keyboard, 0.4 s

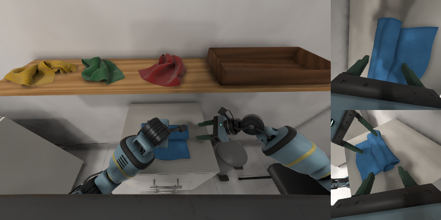R 172 482 284, -74 63 23, 31 0 95, 66. L 2 492 275, 15 87 46, -3 47 -88, 91. Base. Head 0 49. Camera 1323, 0 75 66, 100 0 0

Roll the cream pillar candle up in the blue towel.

L> d1 f18 w27 k10 z9
